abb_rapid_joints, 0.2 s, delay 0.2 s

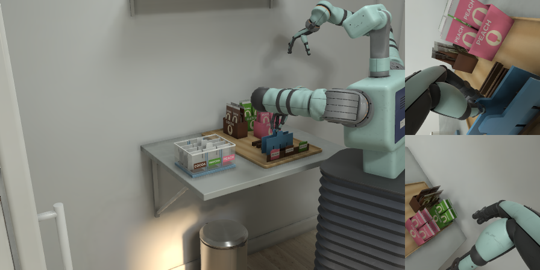R joints 122 85 -80 106 -118 102 -159, 479 -265 416, 0 0 -100, 100 -7 0, 81, tips 13 -10 103, 18 89 104, 3 90 105. L joints 91 17 -82 95 77 -110 111, 473 -78 101, 14 28 -95, -95 32 -5, 1, tips 13 -31 105, 20 -44 106, 5 -45 106. Torso joints 261. Base. Camera -437 1459 701, 62 -71 -33, -76 -65 -2
T_ROB_R: MoveAbsJ [122.4,85.1,-80.0,106.1,-118.0,102.1,-159.4], vmax, fine, tool0;
T_ROB_R: g_MoveTo 80.6;
T_ROB_R: Set_thumb [12.6,-10.3,103.3];
T_ROB_R: Set_index [17.8,89.0,104.3];
T_ROB_R: Set_middle [3.4,89.6,105.3];
T_ROB_L: MoveAbsJ [91.4,16.7,-81.9,95.2,77.2,-109.8,111.2], vmax, fine, tool0;
T_ROB_L: g_MoveTo 0.9;
T_ROB_L: Set_thumb [12.6,-30.8,105.4];
T_ROB_L: Set_index [20.2,-43.8,106.0];
T_ROB_L: Set_middle [5.2,-44.8,106.0];
Set_torso [261.4];
Set_base [0.0,0.0,0.0];

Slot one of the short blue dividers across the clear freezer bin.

T_ROB_L: MoveAbsJ [91.4,16.9,-81.9,95.3,77.1,-109.7,111.0], vmax, fine, tool0;
T_ROB_L: g_MoveTo 0.0;
T_ROB_L: Set_thumb [13.6,-42.3,101.9];
T_ROB_L: Set_index [18.9,-39.6,103.9];
T_ROB_L: Set_middle [5.2,-39.9,103.6];
